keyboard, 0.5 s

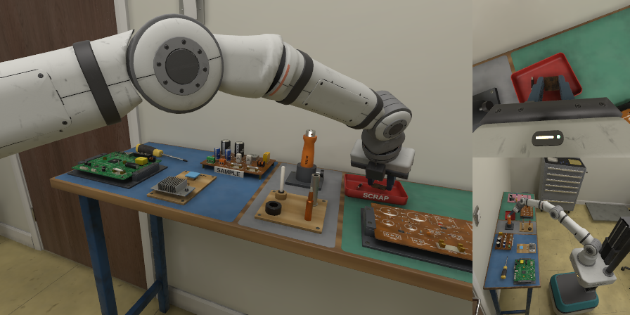R 347 260 579, 39 79 48, 77 0 -64, 29. Base. Camera 294, 1 33 94, 100 -2 0

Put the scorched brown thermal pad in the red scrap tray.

> d1 f9 x3
